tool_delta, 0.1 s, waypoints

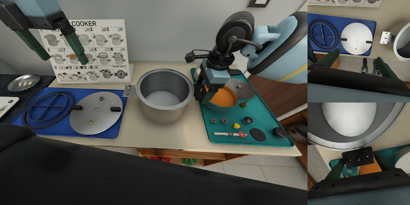R 193 306 285, 0 100 1, 4 -1 100, 90. L -247 151 268, 0 100 0, 98 0 -18, 110. Base. Camera 422, 0 80 60, 100 0 0

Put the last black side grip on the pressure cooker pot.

R500500493500500500500 L500501500
